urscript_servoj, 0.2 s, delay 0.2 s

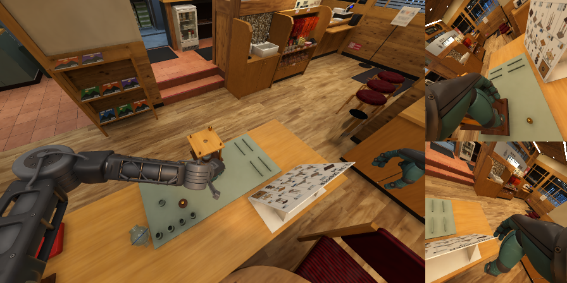R joints 79 84 -66 107 74 -70 31, 536 -458 411, 0 0 -100, 99 -11 0, 62, tips 15 8 125, 23 85 126, 6 85 126, -10 41 66. L joints 84 40 -103 116 42 -62 64, 502 64 218, 4 9 -100, -91 43 0, 35, tips 15 -22 124, 24 -72 125, 6 -72 125, -10 -40 66. Torso joints 497. Head 13 52. Camera 234 16 815, 61 13 -78, 22 -98 0
servoj([1.3768, 1.4637, -1.1601, 1.8656, 1.2979, -1.2251, 0.5328]) # right
rq_move(90) # right
set_thumb([0.015, 0.008, 0.125]) # right
set_index([0.023, 0.085, 0.126]) # right
set_middle([0.006, 0.085, 0.126]) # right
set_ring([-0.010, 0.041, 0.066]) # right
servoj([1.4688, 0.6970, -1.7942, 2.0298, 0.7274, -1.0824, 1.1247]) # left
rq_move(162) # left
set_thumb([0.015, -0.022, 0.124]) # left
set_index([0.024, -0.072, 0.125]) # left
set_middle([0.006, -0.072, 0.125]) # left
set_ring([-0.010, -0.040, 0.066]) # left
set_torso([0.497])
set_head([0.2191, 0.9013])

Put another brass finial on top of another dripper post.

rq_move(91) # right
set_thumb([0.015, 0.009, 0.125]) # right
servoj([1.2972, 0.6507, -1.8841, 1.8960, 0.5110, -0.9018, 1.1344]) # left
rq_move(161) # left
set_thumb([0.015, -0.021, 0.124]) # left
set_head([0.2164, 0.9028])
